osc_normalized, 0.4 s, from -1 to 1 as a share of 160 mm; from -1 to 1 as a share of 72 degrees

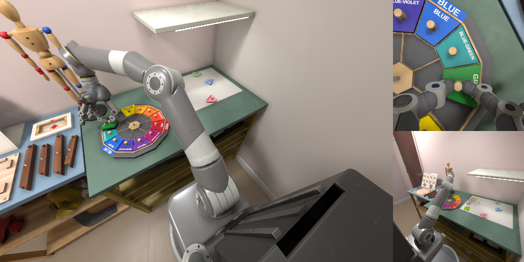R 621 262 68, -28 13 -95, 50 87 -3, 11, tips 0 -19 176, 30 109 168, 0 15 178, -30 109 168. Base. Camera 4 118 555, 52 -32 -79, -52 -85 0

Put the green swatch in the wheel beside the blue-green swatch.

[0.004, 0.008, -0.037, 0.000, 0.000, 0.000, 1.00, 0.000, 0.000, 0.000, 0.000, 0.000, 0.000, 0.000, 0.006, 0.000, 0.000, 0.000, 0.000, 0.000, 0.000, 0.000]
